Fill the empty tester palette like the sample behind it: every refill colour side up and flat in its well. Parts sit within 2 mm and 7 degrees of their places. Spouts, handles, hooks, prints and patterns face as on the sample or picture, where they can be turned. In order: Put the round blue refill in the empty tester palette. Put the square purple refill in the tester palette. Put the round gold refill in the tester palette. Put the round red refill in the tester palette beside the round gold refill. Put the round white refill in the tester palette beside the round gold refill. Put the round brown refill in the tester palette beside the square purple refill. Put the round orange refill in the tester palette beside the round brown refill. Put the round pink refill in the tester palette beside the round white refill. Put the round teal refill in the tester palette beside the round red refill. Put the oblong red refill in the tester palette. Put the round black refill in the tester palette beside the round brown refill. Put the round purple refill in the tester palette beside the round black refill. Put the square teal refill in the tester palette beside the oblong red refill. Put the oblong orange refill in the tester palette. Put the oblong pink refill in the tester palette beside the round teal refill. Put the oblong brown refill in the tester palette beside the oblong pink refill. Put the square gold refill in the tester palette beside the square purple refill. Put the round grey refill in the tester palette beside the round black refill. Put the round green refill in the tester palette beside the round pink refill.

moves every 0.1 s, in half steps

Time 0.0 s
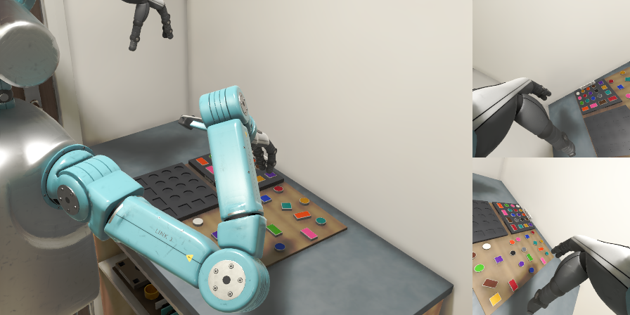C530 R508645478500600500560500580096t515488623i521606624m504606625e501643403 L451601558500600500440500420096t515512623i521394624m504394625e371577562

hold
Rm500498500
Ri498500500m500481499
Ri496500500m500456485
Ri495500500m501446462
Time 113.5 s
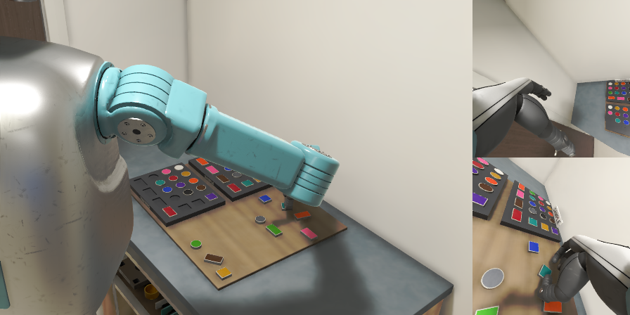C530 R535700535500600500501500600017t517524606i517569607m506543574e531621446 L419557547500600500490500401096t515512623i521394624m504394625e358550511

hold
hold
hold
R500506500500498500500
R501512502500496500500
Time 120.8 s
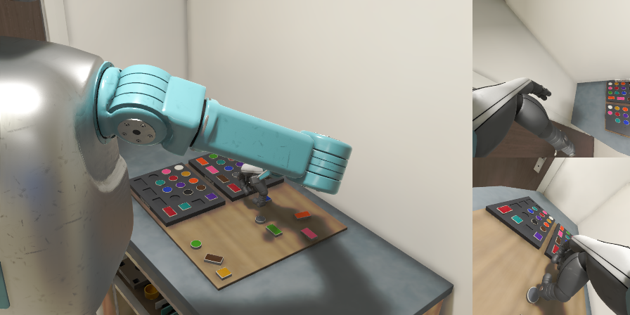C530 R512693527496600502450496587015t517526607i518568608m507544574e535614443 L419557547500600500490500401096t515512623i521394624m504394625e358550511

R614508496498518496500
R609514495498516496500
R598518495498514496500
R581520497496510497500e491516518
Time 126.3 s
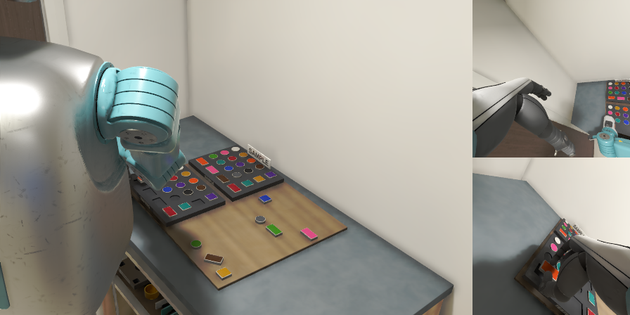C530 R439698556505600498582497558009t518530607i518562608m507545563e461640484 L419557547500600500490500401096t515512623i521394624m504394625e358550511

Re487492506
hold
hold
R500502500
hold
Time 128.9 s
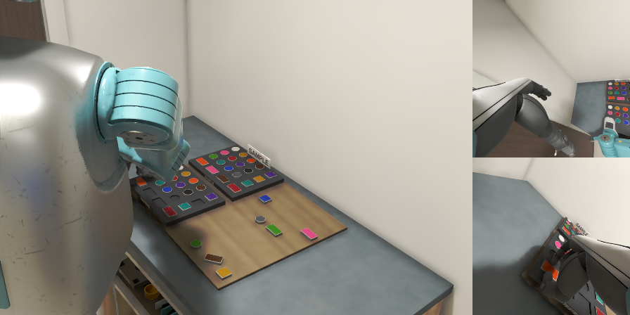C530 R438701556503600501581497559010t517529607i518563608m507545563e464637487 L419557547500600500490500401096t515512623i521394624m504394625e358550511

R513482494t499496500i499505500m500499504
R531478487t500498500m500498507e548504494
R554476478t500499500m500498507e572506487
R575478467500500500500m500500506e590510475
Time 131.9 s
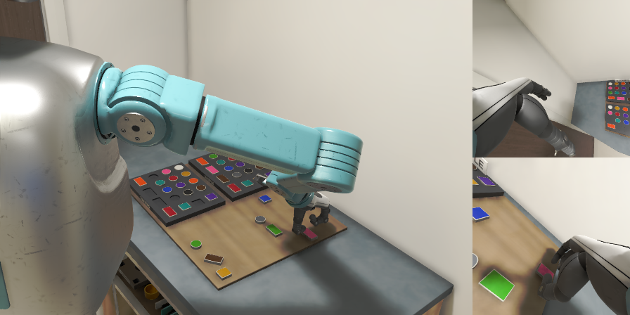C530 R547700507500600500582500558015t517526607i517568608m507544574e538608435 L419557547500600500490500401096t515512623i521394624m504394625e358550511

R500506500
R501514497500502500500
R501520497
R500518500
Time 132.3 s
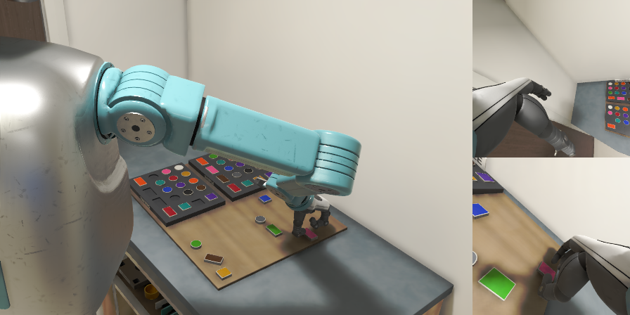C530 R547702507500600500582500557015t517526607i517568608m507544574e537610435 L419557547500600500490500401096t515512623i521394624m504394625e358550511

R500514500
R500508500
R500504500
hold
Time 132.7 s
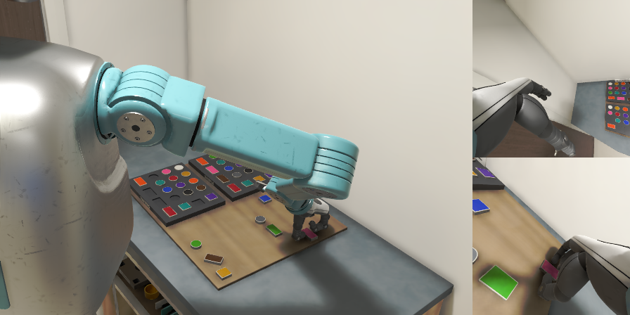C530 R547704507500600500582500557015t517526607i517568608m507544574e537611436 L419557547500600500490500401096t515512623i521394624m504394625e358550511

hold
Rt500503500i500497500
Rt501505500i501494500
hold
Rt500503500i501494500
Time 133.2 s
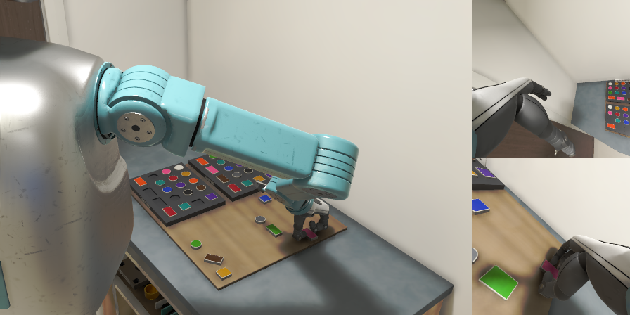C530 R547704507500600500582500557009t518530607i518563608m507544574e537612436 L419557547500600500490500401096t515512623i521394624m504394625e358550511

Rt499498499i500499499
Rt499500499i500497498m500500499
R500500500t500502499m500500497
R496492502t501503499i501497499
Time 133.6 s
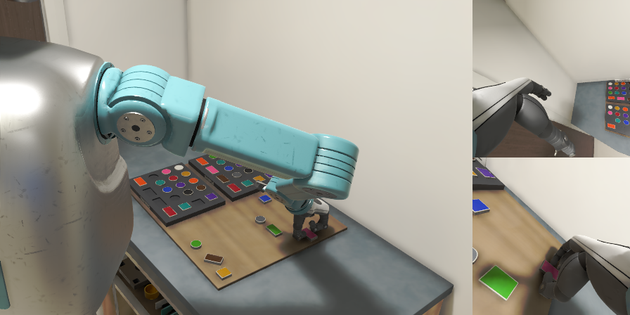C530 R547704507500600500582500557009t517529606i518562608m507544573e537611436 L419557547500600500490500401096t515512623i521394624m504394625e358550511

R488482504t501504499i501496499m500500497
R470472513t500504498i501495498m500500497
R450470521t500505498i501494498m500500497
R423472530t500506497i501493497m500500497e494514519
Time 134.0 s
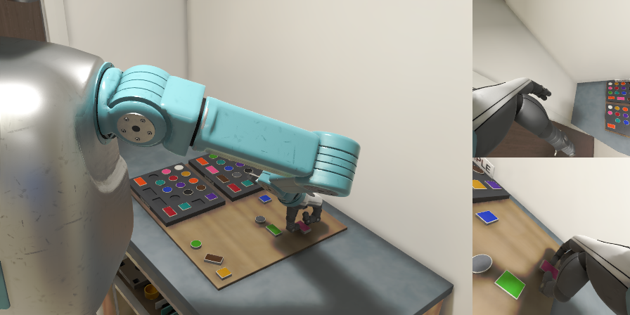C530 R541699510500600500582500557008t518530607i518562608m507544569e537611436 L419557547500600500490500401096t515512623i521394624m504394625e358550511

R405476534e486530530
R396480539m500500497e478542536
R394484539497500499500e470552542
R393488540e462558548
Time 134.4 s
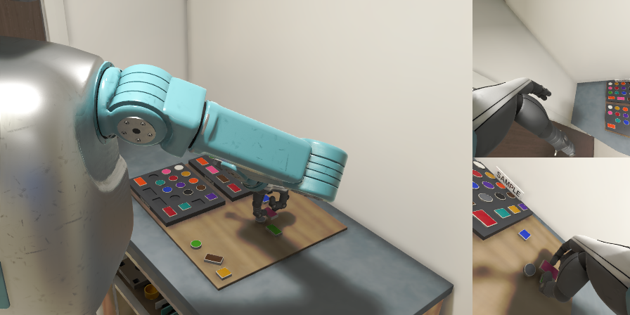C530 R521695517500600500582500557008t518530607i518562608m507544565e533618443 L419557547500600500490500401096t515512623i521394624m504394625e358550511

R393492540499500498500m500501498e455560554
R393494540e448558557
R393494540499500498500e438554560
R393496540499500498500e431550564
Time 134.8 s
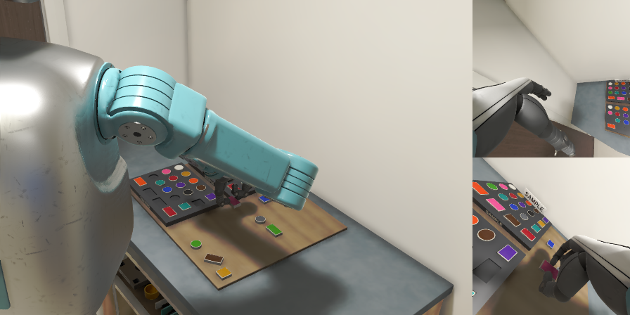C530 R499693525502600499582499557009t518530607i518562608m507545563e522631455 L419557547500600500490500401096t515512623i521394624m504394625e358550511

R393500540499500498500e425544564
R393502540499500498500e420538564
R393502540499500498500
R393504540499500498500
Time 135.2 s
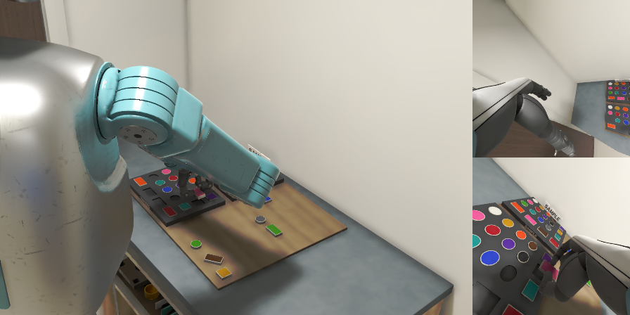C530 R476694534503600498582499557009t518530607i518562608m507545563e505639468 L419557547500600500490500401096t515512623i521394624m504394625e358550511

R394506539501498497500
R400508537
R410510534499500498500e415502545
R427512528e428496536
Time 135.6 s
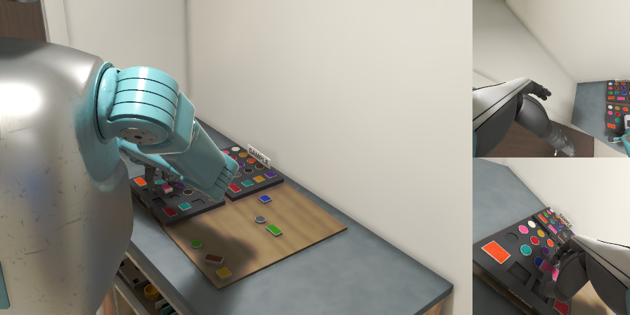C530 R455695541505600498582497557009t518530607i518562608m507545563e486642478 L419557547500600500490500401096t515512623i521394624m504394625e358550511

R441514521
R462514513
R479514508
R493508504
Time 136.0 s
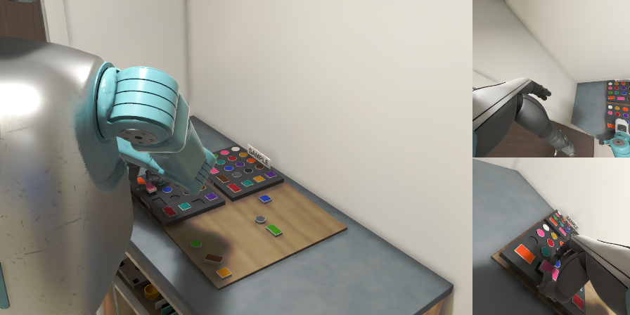C530 R446698544505600498582497557009t518530607i518562608m507545563e477641482 L419557547500600500490500401096t515512623i521394624m504394625e358550511

hold
hold
hold
hold
R502506499
